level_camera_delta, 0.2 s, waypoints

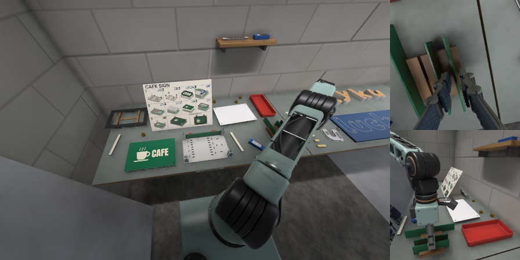R 599 628 547, -1 100 0, 99 1 14, 18. Base. Head -8 50. Camera 690, 0 77 64, 100 0 0

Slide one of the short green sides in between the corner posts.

R500506500500500500500 B500500500
